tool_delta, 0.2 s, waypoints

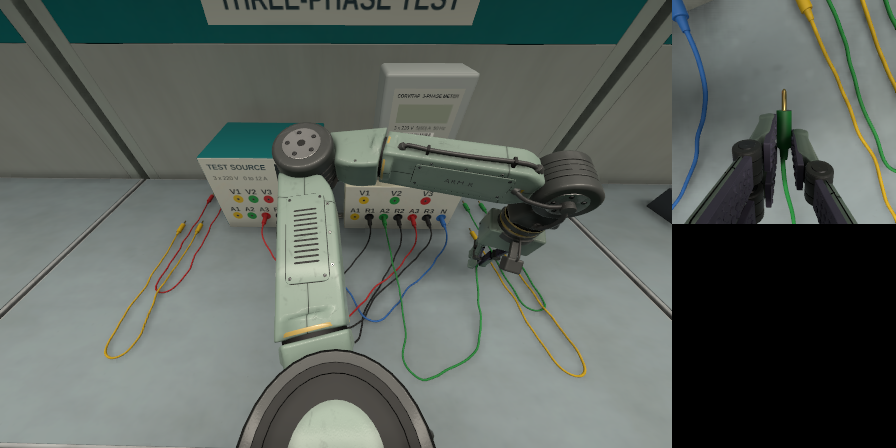R 327 422 299, 8 98 20, 92 0 -38, 11. Base. Head 0 46. Camera 487, 0 72 70, 100 0 0

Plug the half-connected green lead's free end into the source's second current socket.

R489457475501499497489 B500500500
